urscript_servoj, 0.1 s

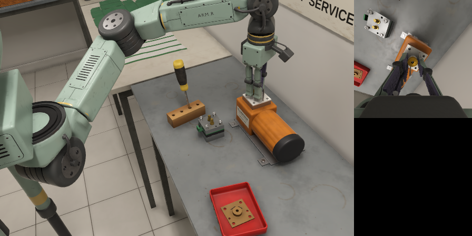R joints -51 110 84 82 -109 -99 -152, 778 70 137, 0 1 -100, 88 48 0, 23. Torso joints 618. Base. Camera 375 -552 665, 19 74 -64, 93 -34 -11
servoj([-0.8855, 1.9282, 1.4581, 1.4291, -1.9075, -1.7280, -2.6558])
rq_move(206)
set_torso([0.618])
set_base([0.000, 0.000, 0.0000])

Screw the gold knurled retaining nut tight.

servoj([-0.8845, 1.9080, 1.4339, 1.4304, -1.8847, -1.7461, -2.2699])
rq_move(214)
